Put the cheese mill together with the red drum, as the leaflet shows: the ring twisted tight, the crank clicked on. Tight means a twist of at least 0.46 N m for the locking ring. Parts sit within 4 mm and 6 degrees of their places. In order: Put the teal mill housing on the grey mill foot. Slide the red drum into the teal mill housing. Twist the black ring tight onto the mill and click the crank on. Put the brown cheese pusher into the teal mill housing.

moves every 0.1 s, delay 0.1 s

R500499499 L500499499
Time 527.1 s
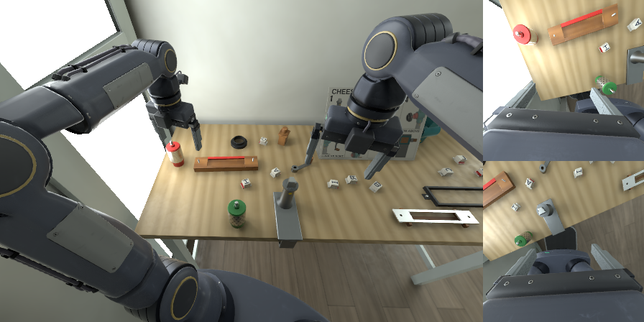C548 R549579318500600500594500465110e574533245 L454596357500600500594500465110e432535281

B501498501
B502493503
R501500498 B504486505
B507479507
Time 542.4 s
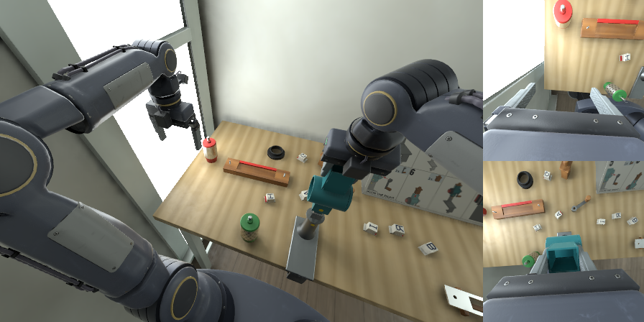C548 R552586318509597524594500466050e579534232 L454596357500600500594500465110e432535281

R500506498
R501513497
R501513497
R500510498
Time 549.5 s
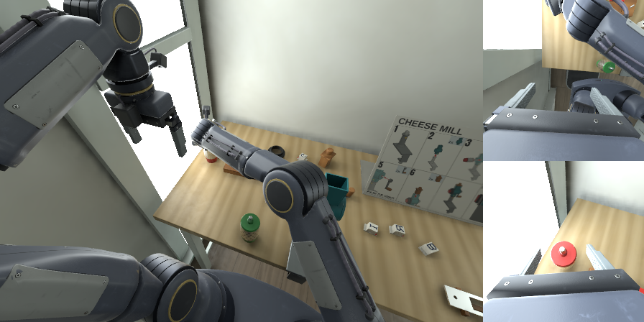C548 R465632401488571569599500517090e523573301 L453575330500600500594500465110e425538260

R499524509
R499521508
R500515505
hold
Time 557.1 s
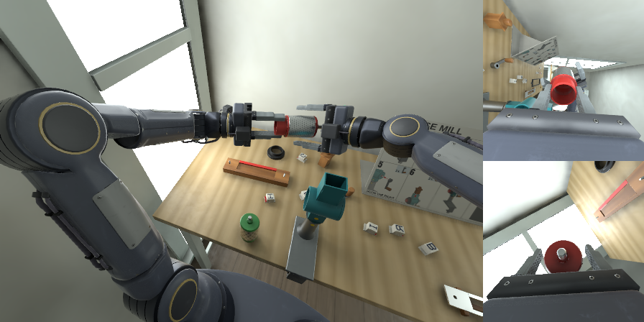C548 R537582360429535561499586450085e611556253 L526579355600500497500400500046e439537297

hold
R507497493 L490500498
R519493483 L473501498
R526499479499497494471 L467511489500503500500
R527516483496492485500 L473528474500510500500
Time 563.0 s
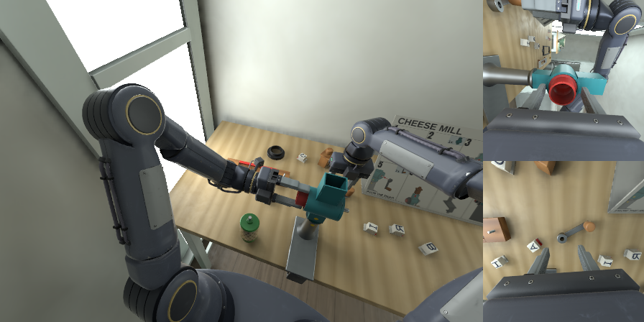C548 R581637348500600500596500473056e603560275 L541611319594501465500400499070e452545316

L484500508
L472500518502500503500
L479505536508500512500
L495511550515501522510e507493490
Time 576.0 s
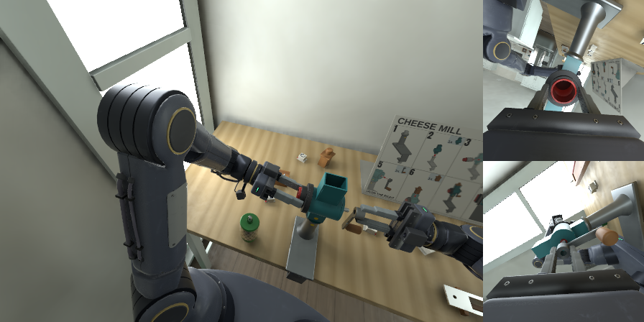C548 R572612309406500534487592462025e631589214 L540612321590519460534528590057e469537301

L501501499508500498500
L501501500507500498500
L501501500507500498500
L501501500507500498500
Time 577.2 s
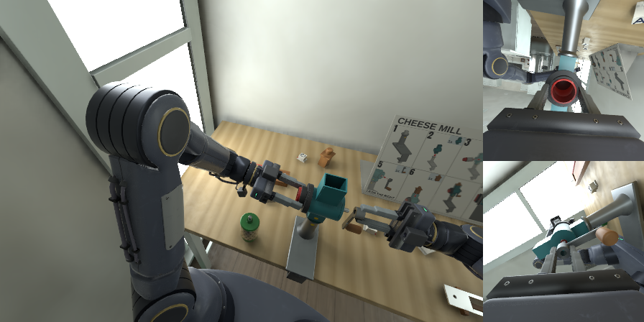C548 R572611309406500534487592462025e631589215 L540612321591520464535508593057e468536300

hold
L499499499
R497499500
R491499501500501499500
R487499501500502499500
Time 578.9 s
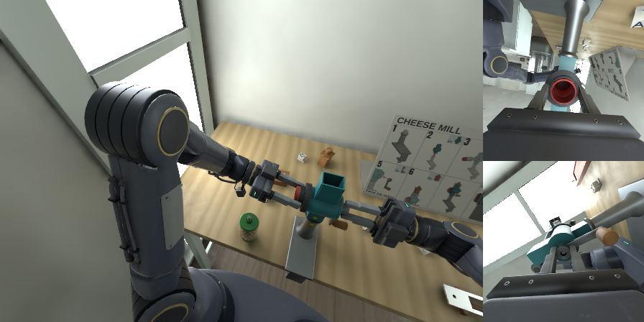C548 R563611312406501535486592462025e631588218 L539612321591521464535509593057e467536300

hold
hold
R493499500
R497499498
R501499497
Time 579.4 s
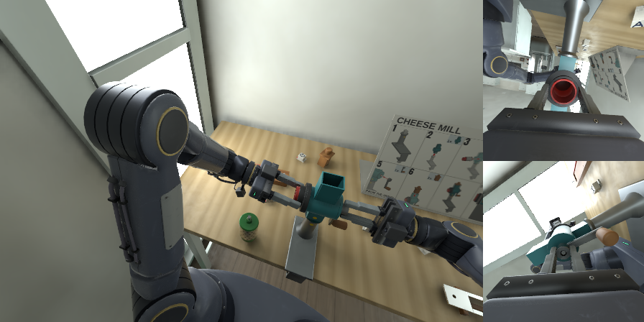C548 R563611312407501536487592463025e631588218 L539612321591521464535509593057e466536300

R504499496
R505499497
hold
hold
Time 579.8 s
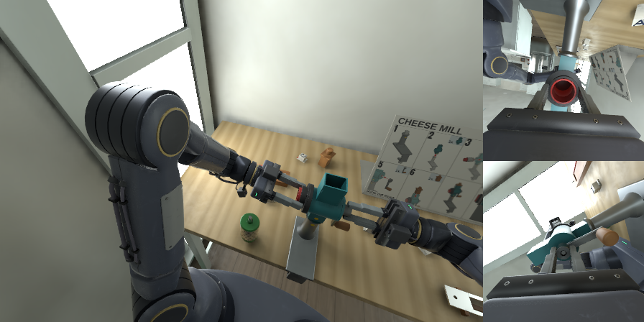C548 R565611311407501536487592463025e631588216 L540612321591521464535508593057e468536300

R499499499
hold
hold
hold
R499499499
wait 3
R499499499500500500524 L499499499500500499524
hold
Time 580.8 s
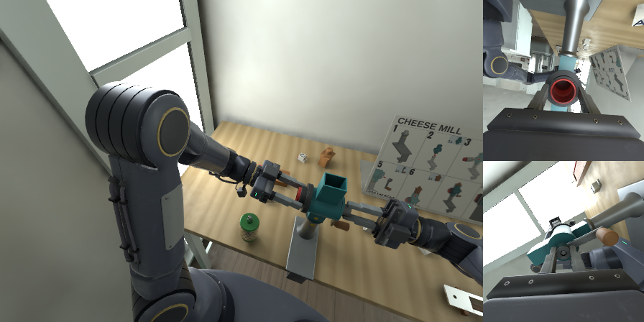C548 R564611311407501536487592463025e631588217 L540612321591521464535509593057e467536300

hold
hold
hold
hold
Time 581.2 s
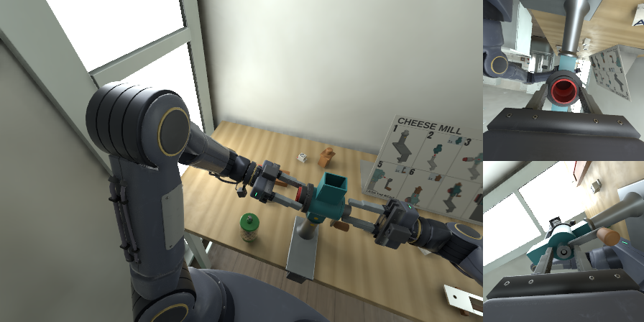C548 R564611311407501536487592463048e631587216 L539612321591520464535508593069e467536300

hold
hold
R503500499 L495499501
R518500497501499498500 L479497507
R529501501504497493500 L463494513503502501500
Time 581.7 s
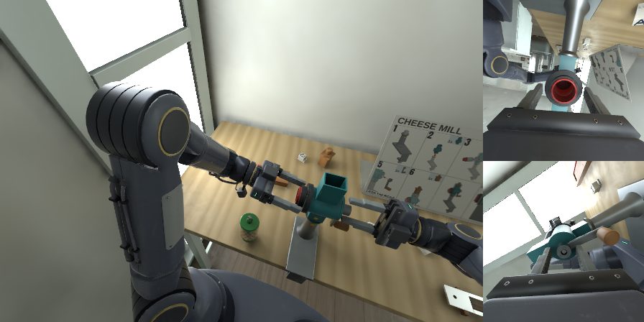C548 R565611311407501536487592463049e631588216 L539611321591520464535508593081e467536300

R523503519510492484500 L454492513512511505500
R512506538515488477507 L453492511520520508500
R507510548518487474500 L451491512523523510500e488497491
R506512549518488474500 L451491512524523510500
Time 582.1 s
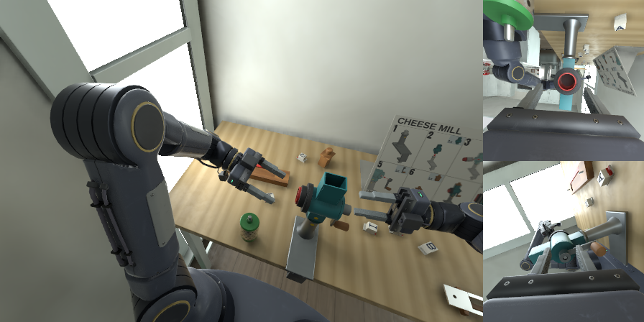C548 R575613319405517526511596476049e632586228 L522609326583532455549496587081e459535299

R506513549518488473500 L451490511525524510500
R507513549518488473500 L451490512524524510500
R508514550518487473500e486499554 L451489514524524510500
R508514550518488473500e483499551 L452489515524524509500
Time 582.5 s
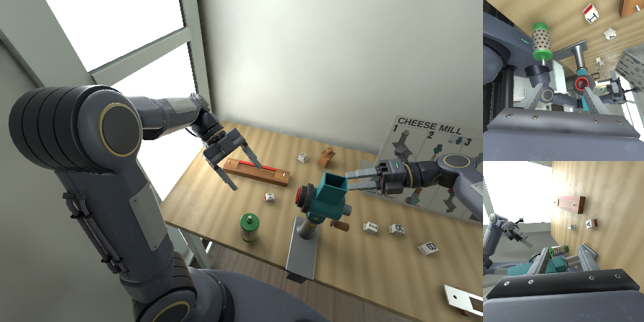C548 R578619341414548518549587507056e630585252 L501605332559561447577478560081e453534294

R509513552519488473500e479498549 L452490515524524509500
R510513552519488473500e476497546 L455490514522522509500
R510513552518488473500e474499543 L466491511517517507500
R510512552518488472500e473501540 L477494507512512505500
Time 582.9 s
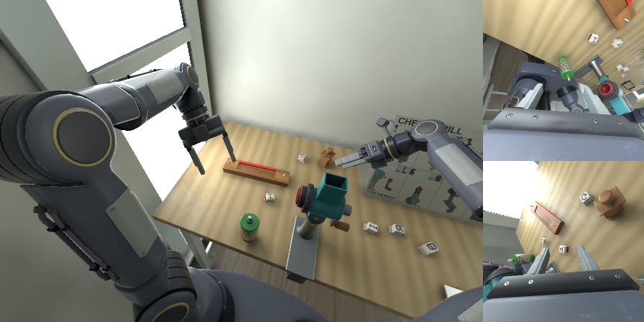C548 R583625363434573519573556539056e621584273 L481600338533584457594475523081e446533289

R511511551518488473500 L489497503506506503500
R510509546516489477500 L497499500
R508507534512492482500
R505504522509495488500
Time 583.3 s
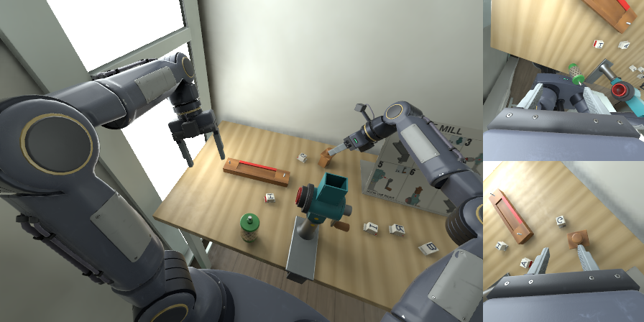C548 R587630385461587530577514562056e610585289 L475599341524590463597478510081e444533286

R503501510505498494500
R501500503502499498500
L500499499
hold
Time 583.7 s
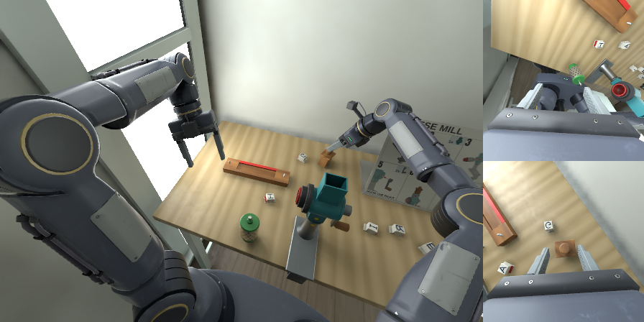C548 R589631391469588535575500567056e606585292 L475599341524590463597478510081e444533286

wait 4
L500500498
R500500498
hold
L500499499
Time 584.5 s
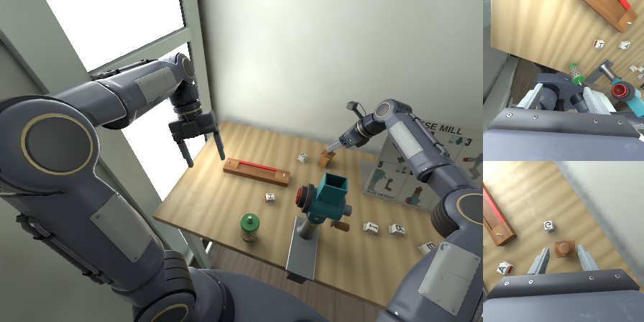C548 R589631391469588535575500567056e607585292 L475599341524590463597478510081e444533286

hold
R499501500
R499510502
R498519503
R498521503
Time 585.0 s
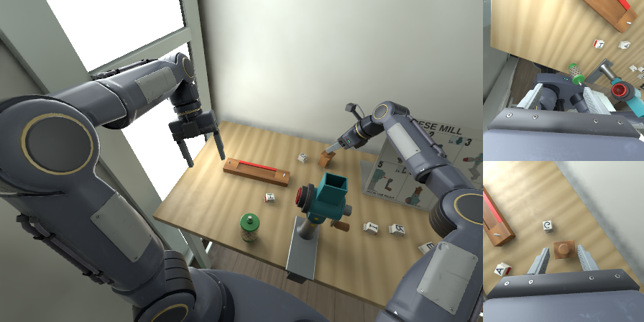C548 R589634392469588535575500567056e607586293 L475599341524590463597478510081e444533286

R498517503
R498510501
hold
hold
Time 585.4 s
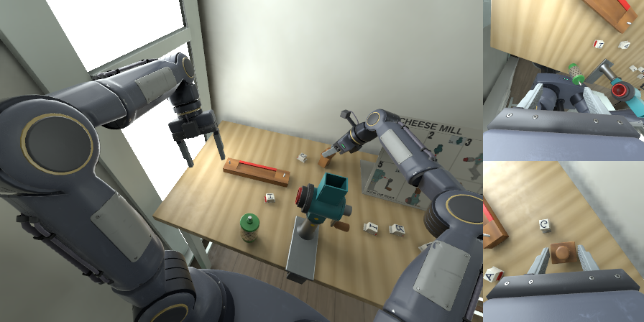C548 R588641393469588535575500567056e607590294 L475599341524590463597478510081e444533286

hold
R500499499500500499460
R500499499500500499460
R499499499500500500460
R500499499500500500460
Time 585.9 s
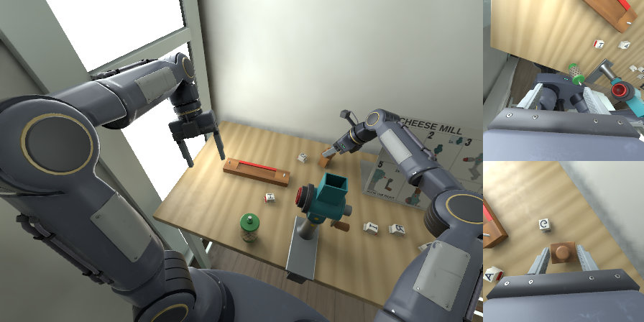C548 R588641393469589535575500567047e607589294 L475599341524590463597478510081e444533286

R500499499501500500460
hold
R500495498
R499479498
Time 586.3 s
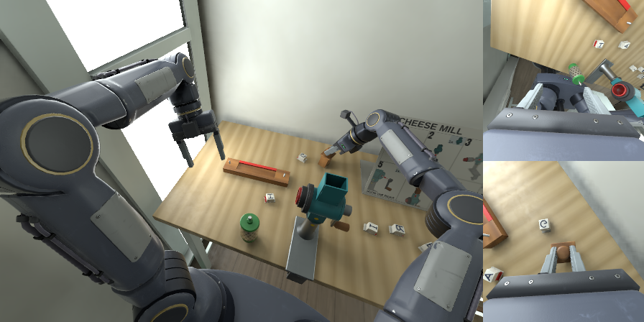C548 R588641393469588535575499566024e607589294 L475599341524590463597478510081e444533286

R497462495500502500500
R493452486500506500500e500474486
R489449476500511500500e504466476
R485451468500514500500e504460467
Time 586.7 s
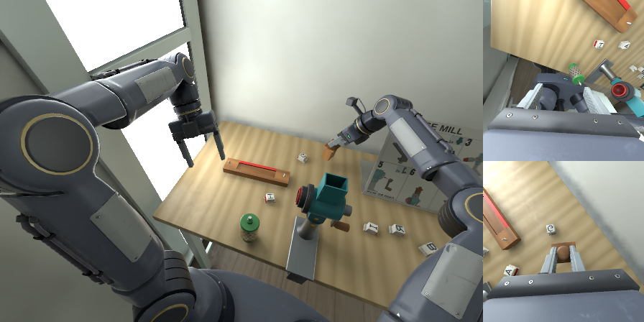C548 R586624389472588537579499562024e606582290 L475599340524590463597478510081e444533286

R482453463500516501500
R481455462500517501500
R482456462500517500500
R482456461500517500500
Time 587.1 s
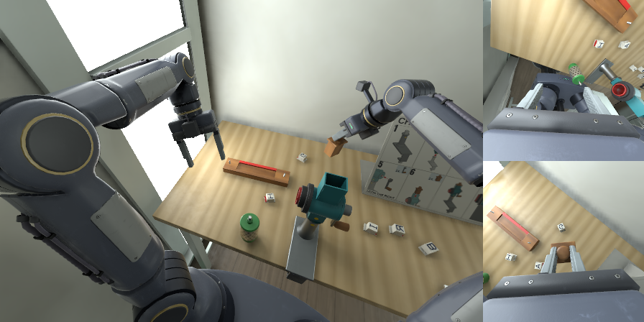C548 R578604374482588544592499540024e606563274 L475599341524590463597478510081e444533287

R482455460499517500500
R482455460499517501500
R482456461500517500500e481476469
R481458460500517500500
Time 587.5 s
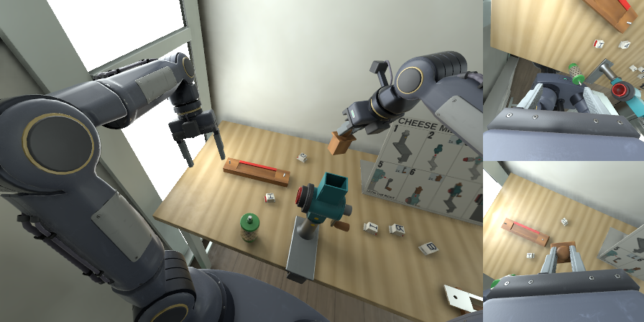C548 R571585357493588547599499515024e599547257 L475599341524590463597478510081e444533287

R480460457500518500500
R478466452500518500500
R476473449500518500500
R476482448500518500500
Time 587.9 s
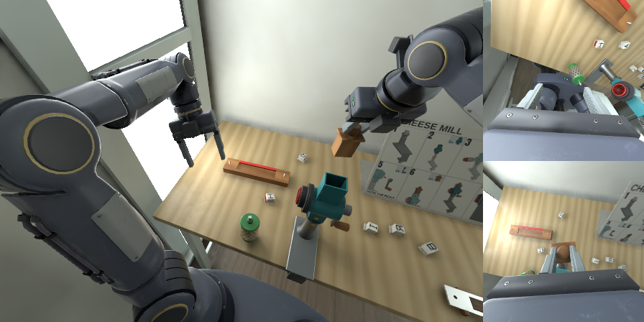C548 R562569338506588547599499488024e589539243 L475599341524590463597478510081e444533287

R477489451500517500500
R482495461500513501500
R487498473499508501500
R494499486499504500500
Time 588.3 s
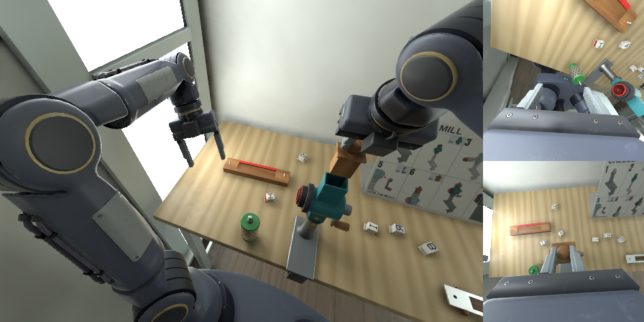C548 R553565319516588545594500466024e582535229 L475599341524590463597478510081e445533287

R498500494
R499500498
hold
hold
R500500499
